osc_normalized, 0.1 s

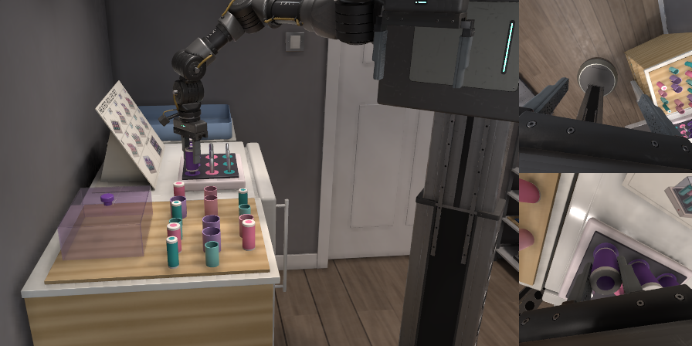R 105 -758 96, 0 0 -100, -21 -98 0, 37. L 457 -7 480, 0 0 -100, 0 -100 0, 110. Base. Camera 1235 196 622, -79 -49 -37, -53 85 0

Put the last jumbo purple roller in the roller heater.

[0.000, 0.002, -0.019, 0.000, 0.000, 0.000, 0.98, 0.000, 0.000, 0.000, 0.000, 0.000, 0.000, -1.00, 0.000, 0.000, 0.000]
